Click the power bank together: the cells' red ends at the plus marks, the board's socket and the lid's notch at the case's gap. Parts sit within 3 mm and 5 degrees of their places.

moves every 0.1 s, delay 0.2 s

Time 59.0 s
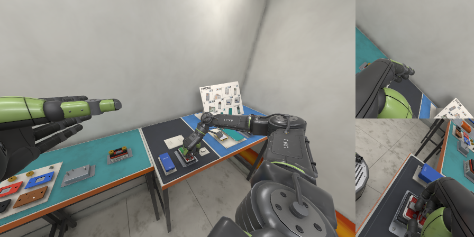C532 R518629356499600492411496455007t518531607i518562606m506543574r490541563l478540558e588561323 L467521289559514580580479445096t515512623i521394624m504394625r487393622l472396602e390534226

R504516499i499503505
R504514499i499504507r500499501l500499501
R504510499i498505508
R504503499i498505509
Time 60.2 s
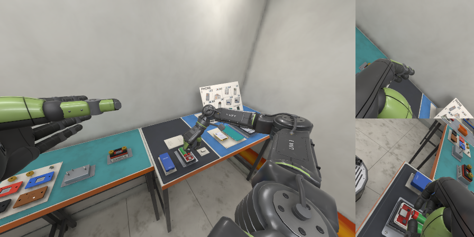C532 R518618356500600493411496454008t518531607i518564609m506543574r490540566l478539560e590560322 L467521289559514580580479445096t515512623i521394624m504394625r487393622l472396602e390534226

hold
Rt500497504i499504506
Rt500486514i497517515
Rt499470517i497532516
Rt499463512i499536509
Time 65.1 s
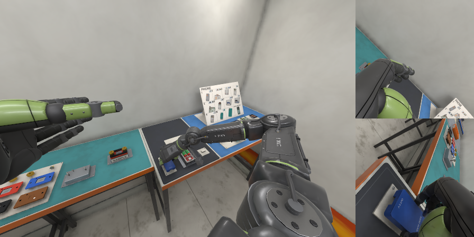C532 R486630348482591537410500455028t515516624i515574625m506543572r490540564l479539558e584562326 L467522289559514580580479445096t515512623i521394624m504394625r487393622l472396602e390534226

R501485499i503478495m500500497l501501498
R504483500m500500497r500500497l501501498
R511481505m500500497l500500498
R522481510m500500497r500501497l500500498
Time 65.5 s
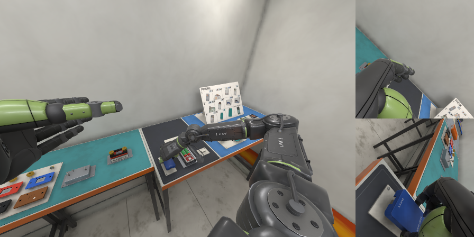C532 R486626348482591537410500455027t515517624i515574625m506544568r490540561l479540555e585562326 L467522289559514580580479445096t515512623i521394624m504394625r487393622l472396602e390534226

R531485514
R535489517m500501497r500501498l500501498
R535494517501500499500e518504482
R533499516e514505484
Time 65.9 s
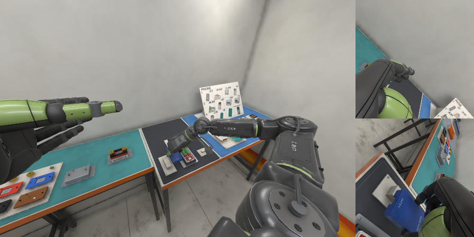C532 R497619354481591537410500455027t515517624i515575625m506544565r490541558l479540553e592561320 L467522289559514580580479444096t515512623i521394624m504394625r487393622l472396602e390534226

R527503513m500501499r500501499l500501499e510504488
R518505508e505502493
R509506503e502501496
Rr499501499e500500499
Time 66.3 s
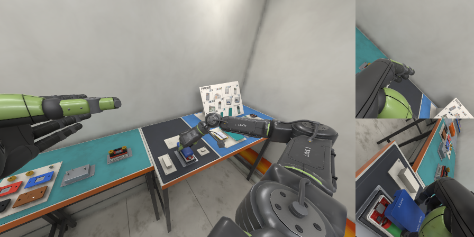C532 R510618360482591538411501455028t515517624i515575625m506545563r490541557l478541551e598561313 L467521289559514580580479444096t515512623i521394624m504394625r487393622l472396602e390533226

R500499500
hold
hold
R499505498500501500500
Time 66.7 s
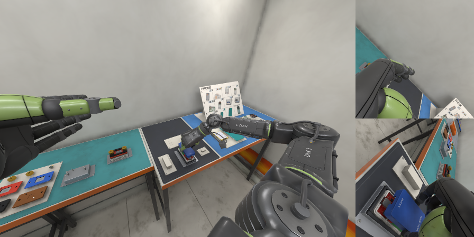C532 R512619361482591538411501455028t515517624i515575625m506545562r490542556l478542551e599562312 L467521289559514580580479445096t515512623i521394624m504394625r487393622l472396602e390534226

R498511497
R499511497
R499507498
R499505499
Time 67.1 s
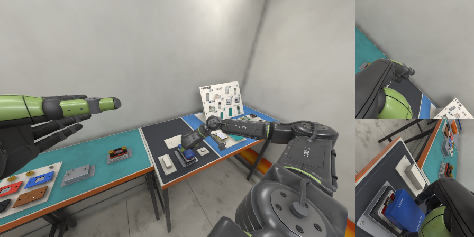C532 R511622361482591538410501456028t515517624i515575625m506545562r490542556l478542551e599562313 L467521289559514580580479445096t515512623i521394624m504394625r487393622l472396602e390534226

R500505499
hold
hold
hold
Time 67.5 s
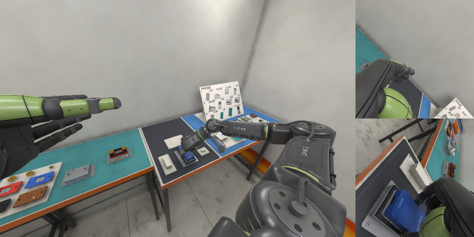C532 R511625361482591538410501456028t515517624i515575625m506545562r490542556l478542551e599562313 L467521289559514580580479445096t515512623i521394624m504394625r487393622l472396602e390534226

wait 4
Rt501515498i502484497
Rt500504500i500495500
Rt500499500i500501500
Rt500497500i500503500
Rt500495500i500506500m500500501
Rt500493500i500508500m500499505r500498503l500500503
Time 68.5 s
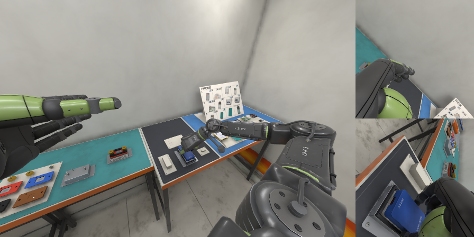C532 R511625361482591538410501456031t515515624i515576626m506545562r490542556l478542551e599562313 L467521289559514580580479445096t515512623i521394624m504394625r487393622l472396602e390534226

Rt500496500i500506500m500499506r500498506l500499504
Ri500503500m500500506r500498505l501498506
R499498499m500500506l500499503
R499492499m500499505r500500502
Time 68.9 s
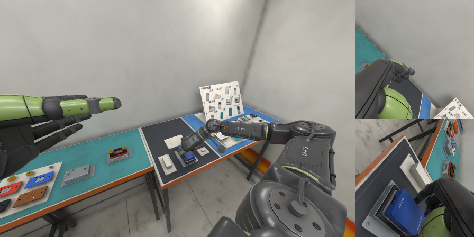C532 R512625361482591538410501456040t515510624i515584626m506544567r490540560l478541554e599562313 L467521289559514580580479445096t515512623i521394624m504394625r487393622l472396602e390534226

R499487499499500500500t500501500i500499500m500499504r500500502l500500502
R498486499496500499500
R494488498494500497500r500500502
R487492495492500496500m500500501r500500502
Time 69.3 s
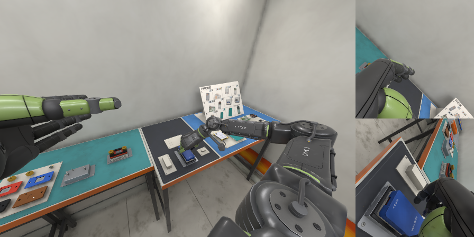C532 R511622361483591537410500456039t515510624i515584626m506544573r490540563l478540557e599562313 L467521289559514580580479445096t515512623i521394624m504394625r487393622l472396602e390534226

R483496493490501495500l501500501
R482499493491501496500r500500502
R485501494493500497500l501499501e485496514
R492503495496500498500e491497508
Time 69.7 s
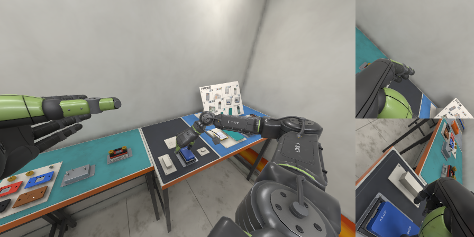C532 R506620358488596524410500457038t515510624i515583626m506544574r490540565l478540559e594561318 L467521289559514580580479445096t515512623i521394624m504394625r487393622l472396602e390534226

R497504497e497499503
R499505498e500501501
R500505499e500500501
R501507499
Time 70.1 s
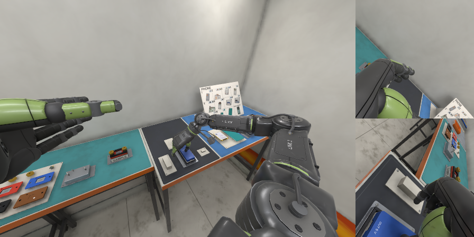C532 R503622357491598520410500457038t515510624i515583626m506544574r490540566l479539560e590561322 L467522289559514580580479445096t515512623i521394624m504394625r487393622l472396602e390534226

R501509500t501501500
R501511500
R501512500t503502501
R501512500
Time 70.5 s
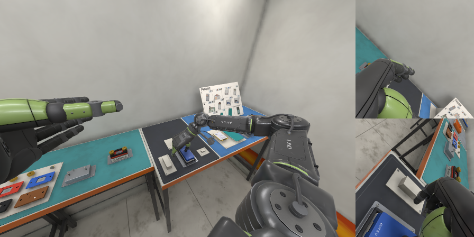C532 R502623357491597521410501457040t513509624i515583626m506544574r490540566l479539560e589561323 L467522289559514580580479444096t515512623i521394624m504394625r487393622l472396602e390534227

Rt504503501
Rt505503501
Rt505503501
R502509501t505504501
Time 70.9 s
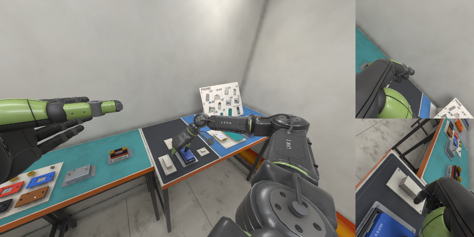C532 R502623357492597522410502457040t513509624i515583626m506544574r490540566l479539560e589561324 L467522289559514580580479444096t515512623i521394624m504394625r487393622l472396602e390534227

R502502500t506504501
R502493499
R502480495
R503469489t501500500
R505466482t497498500
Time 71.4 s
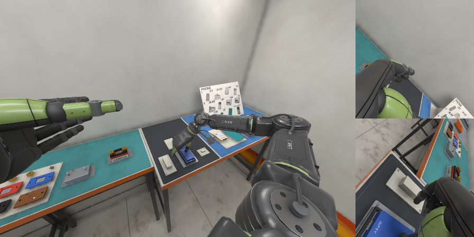C532 R503621356492598520410501457036t518512625i515583626m506544574r490540566l479539560e590561322 L467522289559514580580479445096t515512623i521394624m504394625r487393622l472396602e390534226

R506470479
R505477483
R504484488
R502491494
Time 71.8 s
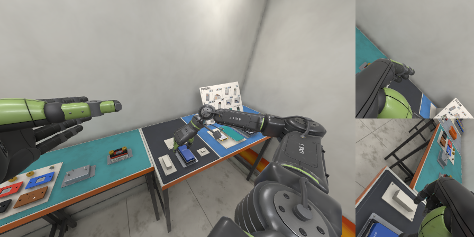C532 R505608349490598520410500456038t516511625i515583626m506544574r490540566l479539560e594560318 L467522289559514580580479444096t515512623i521394624m504394625r487393622l472396602e389534226

hold
hold
hold
hold
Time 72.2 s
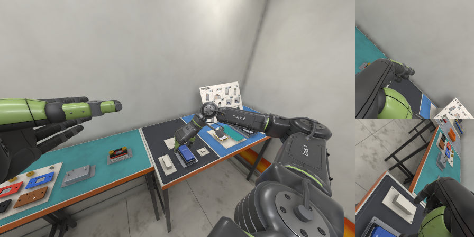C532 R506605347490598520410500456038t516511625i515583626m506544574r490540566l479539560e596560316 L467522289559514580580479445096t515512623i521394624m504394625r487393622l472396602e389534226

hold
hold
hold
hold
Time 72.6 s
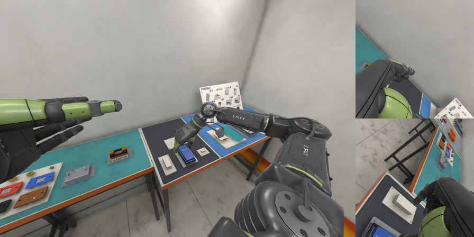C532 R506605347490598519410500456038t516511625i515583626m506544574r490540566l479539560e596560316 L467522289559514580580479445096t515512623i521394624m504394625r487393622l472396602e390534226

hold
hold
hold
hold
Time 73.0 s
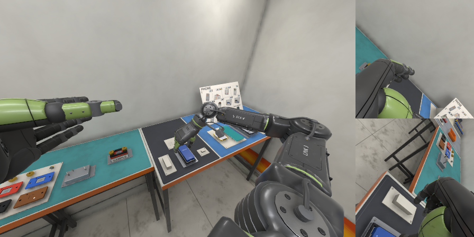C532 R506605347490598519410500456038t516511625i515583626m506544574r490540566l479539560e596560316 L467522289559514580580479445096t515512623i521394624m504394625r487393622l472396602e389534226

done
